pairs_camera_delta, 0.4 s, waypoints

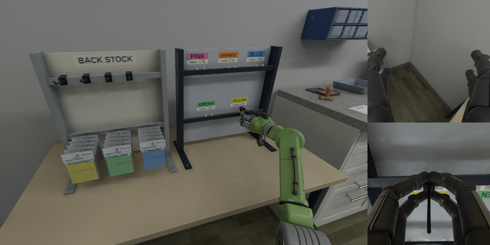R 284 -30 813, -28 -36 89, -96 13 -25, 0, tips 18 -6 146, 18 7 146, -18 8 147, -18 -8 147. L -609 55 195, -87 -2 49, 41 -59 70, 126, tips 18 74 147, 18 -74 147, -18 -74 147, -18 74 147. Base. Head -5 27. Camera 510, 0 -89 -46

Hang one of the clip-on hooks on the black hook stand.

R: position x=+0 y=+15 z=+8 rotation rx=+0.2 ry=+0.3 rz=-0.3 thumb thumb_x=+0 thumb_y=+3 thumb_z=-1 index index_x=+0 index_y=-3 index_z=-1 middle middle_x=+0 middle_y=-6 middle_z=-2 ring ring_x=+0 ring_y=+6 ring_z=-2 | L: position x=+0 y=+0 z=+0 rotation rx=-0.1 ry=+0.7 rz=-0.5 | base forward=+0 left=+0 turn_left=+0.0 | head pan=-0.1 tilt=+0.1
